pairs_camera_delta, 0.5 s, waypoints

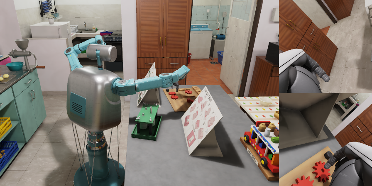R 305 -38 1929, 0 92 40, -37 -37 85, 41, tips 16 8 124, 15 85 125, 7 43 74. L -285 -328 2137, 0 91 41, -65 32 -69, 15, tips 15 -25 124, 15 -68 125, 6 -44 74. Base. Camera 854, -1 -91 -41

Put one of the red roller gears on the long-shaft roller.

R: position x=+3 y=+67 z=+32 rotation rx=+0.1 ry=+0.1 rz=-0.1 grip=+1 thumb thumb_x=+0 thumb_y=+0 thumb_z=+0 index index_x=+0 index_y=+0 index_z=+0 middle middle_x=+0 middle_y=+0 middle_z=+0 | L: position x=+0 y=+0 z=+0 thumb thumb_x=+0 thumb_y=+0 thumb_z=+0 index index_x=+0 index_y=+1 index_z=+0 middle middle_x=+0 middle_y=+0 middle_z=+0
